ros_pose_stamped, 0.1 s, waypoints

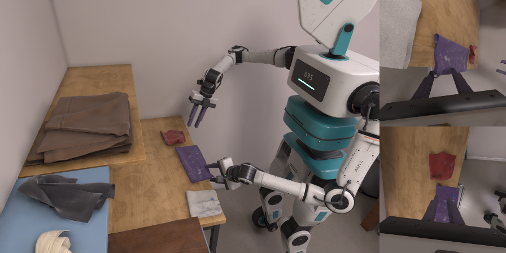R 528 -237 911, 34 5 -94, -94 -5 -34, 29. L 480 -39 762, 31 -72 -62, 24 -57 79, 56. Base. Camera 764 756 1575, -18 -81 -55, -98 20 3
right_pose: {position: {x: 0.5277, y: -0.2373, z: 0.9114}, orientation: {x: -0.716, y: 0.676, z: -0.107, w: 0.137}}
right_gripper: {position: 0.0289}
left_pose: {position: {x: 0.4797, y: -0.0395, z: 0.7622}, orientation: {x: 0.882, y: 0.177, z: 0.087, w: 0.428}}
left_gripper: {position: 0.0564}
base: {forward: 0.0000, left: 0.0000, turn_left: 0.000}

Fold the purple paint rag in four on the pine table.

right_pose: {position: {x: 0.5270, y: -0.2379, z: 0.9115}, orientation: {x: -0.716, y: 0.675, z: -0.110, w: 0.137}}
left_pose: {position: {x: 0.4792, y: -0.0344, z: 0.7696}, orientation: {x: 0.882, y: 0.174, z: 0.090, w: 0.430}}
left_gripper: {position: 0.0354}
base: {forward: -0.0001, left: 0.0000, turn_left: 0.000}
